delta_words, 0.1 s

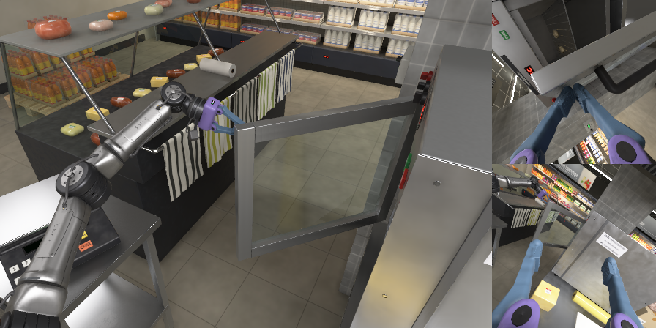R 46 371 -74, 25 7 97, 93 -30 -22, 100. L -4 476 789, 91 37 -20, -32 92 22, 0. Camera 1838, 1 60 80, 100 -1 0

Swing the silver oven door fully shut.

R near 1 L right 17 near 44 tipnear 1 cw 5 tipleft 3
